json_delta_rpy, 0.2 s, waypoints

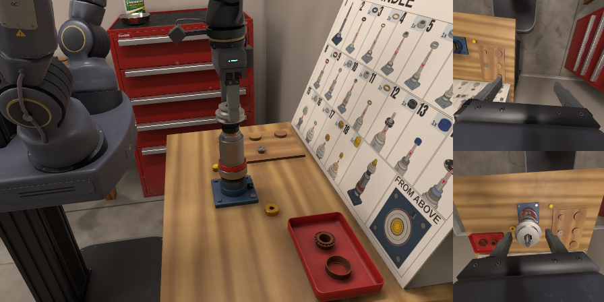R 415 -225 214, 0 0 -100, -3 100 0, 70. L 452 184 342, 0 0 -100, 0 100 0, 110. Base. Camera 337 -831 481, 9 85 -52, 99 -14 -5

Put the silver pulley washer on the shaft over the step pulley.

{"right": {"position": {"x": 12.7, "y": 18.4, "z": 60.0}, "rotation": {"roll": 0.0, "pitch": -0.1, "yaw": 0.1}, "grip": 0.38}, "left": {"position": {"x": -0.1, "y": 0.3, "z": 0.1}, "rotation": {"roll": 0.0, "pitch": -0.1, "yaw": 0.0}}, "base": {"forward": 0.4, "left": -0.2, "turn_left": 0.1}}
